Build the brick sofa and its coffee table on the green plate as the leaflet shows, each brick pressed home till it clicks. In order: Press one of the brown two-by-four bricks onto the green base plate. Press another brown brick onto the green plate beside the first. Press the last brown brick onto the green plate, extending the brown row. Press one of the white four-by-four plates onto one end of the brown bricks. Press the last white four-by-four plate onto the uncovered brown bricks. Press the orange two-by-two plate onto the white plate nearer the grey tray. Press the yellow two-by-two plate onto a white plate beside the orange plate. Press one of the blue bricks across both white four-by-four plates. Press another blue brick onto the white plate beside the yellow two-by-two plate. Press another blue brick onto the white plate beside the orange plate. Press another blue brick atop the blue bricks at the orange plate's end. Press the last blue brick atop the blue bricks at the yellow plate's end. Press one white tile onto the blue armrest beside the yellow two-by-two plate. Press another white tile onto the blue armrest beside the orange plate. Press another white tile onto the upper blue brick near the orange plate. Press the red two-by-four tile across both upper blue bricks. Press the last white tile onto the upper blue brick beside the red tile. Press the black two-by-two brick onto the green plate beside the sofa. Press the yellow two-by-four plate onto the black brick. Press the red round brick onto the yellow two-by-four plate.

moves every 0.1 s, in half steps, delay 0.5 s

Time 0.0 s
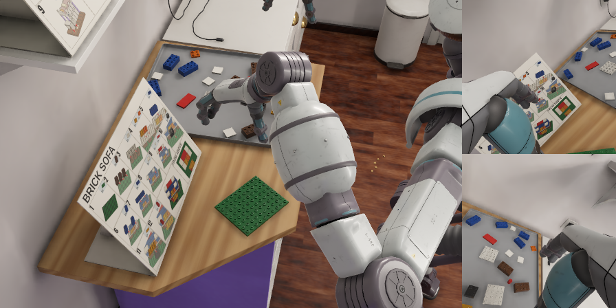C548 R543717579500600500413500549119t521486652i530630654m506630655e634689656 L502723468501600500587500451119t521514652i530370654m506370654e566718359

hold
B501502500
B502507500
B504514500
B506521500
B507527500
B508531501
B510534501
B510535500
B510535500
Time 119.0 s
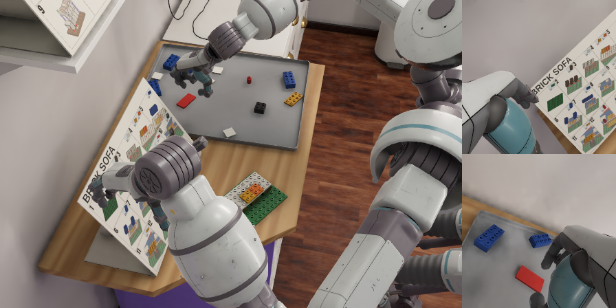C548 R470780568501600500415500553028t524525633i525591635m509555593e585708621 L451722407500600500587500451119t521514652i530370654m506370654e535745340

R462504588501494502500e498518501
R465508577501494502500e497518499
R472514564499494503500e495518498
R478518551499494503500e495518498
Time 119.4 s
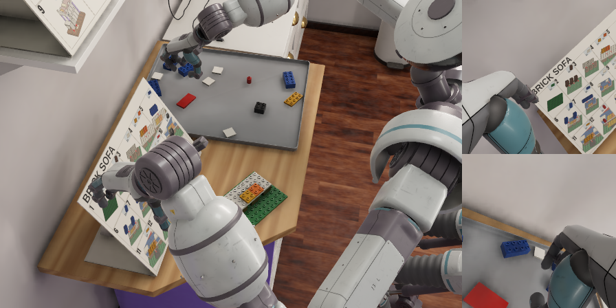C548 R461781590500600500413500549028t524525633i525591635m509555593e588710624 L451722407500600500587500451119t521514652i530370654m506370654e535745340

R487522530501496502500e496514497
R493522516
R496516505501498502500
R500512500
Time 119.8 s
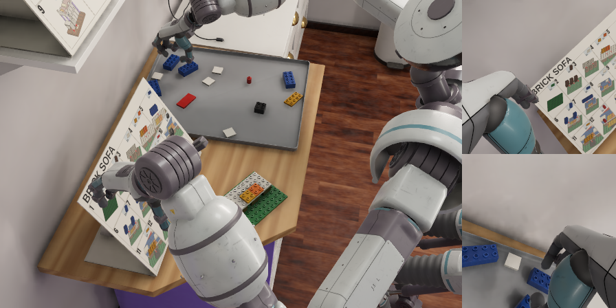C548 R453782609501600500411501545028t524525633i525591635m509555593e588714624 L451723407500600500587500451119t521514652i530370654m506370654e535745340

hold
hold
R500500500
hold
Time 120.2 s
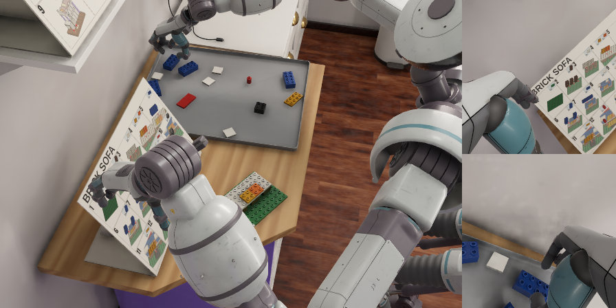C548 R450786617500600500409500542028t524525633i525591635m509555593e587717624 L451722407500600500587500451119t521514652i530370654m506370654e535745340

R500502500t500502500i500498500
R500512500t500505500i501495500
R500522500
R498522501500502500500t500504500i501495500
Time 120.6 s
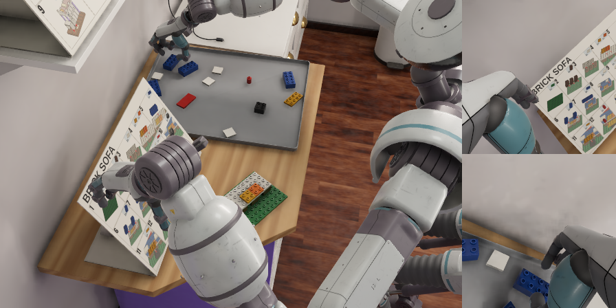C548 R450787617500600500409500541028t524525633i525591635m509555593e587718624 L451722407500600500587500451119t521514652i530370654m506370654e535745340

R497512499t500503500i500495500
R499504498i500495500
Rt500502500i500495500
Rt500503500i501495500
Rt500503500i501495500
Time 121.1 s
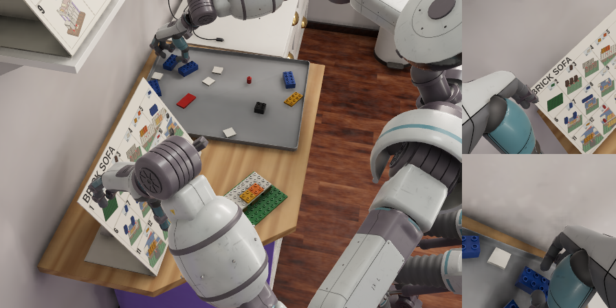C548 R450790617500600500409500541021t524529633i526587635m509555593e587719624 L451722407500600500587500451119t521514652i530370654m506370654e535745340

R500502500t500504500i501495500
Rt500501499i500498499
Rt500505498i501494497m500500496
R500502500t501509496i502491495
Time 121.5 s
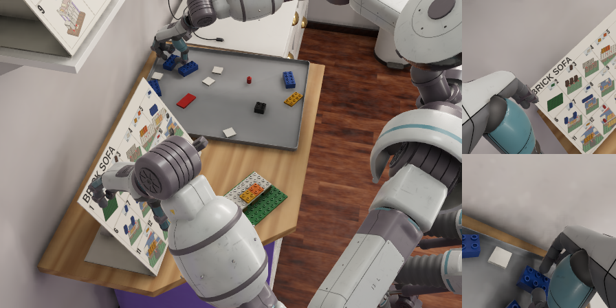C548 R450791616500600500409500542015t524532633i526581635m509555593e587720624 L451722407500600500587500451119t521514652i530370654m506370654e535745340

R500496500t501510496i502490495m500499496
R500492500t501511496i502488495m500500496
R500480500m500500496
R500472500m500500496
R500466500m500500496
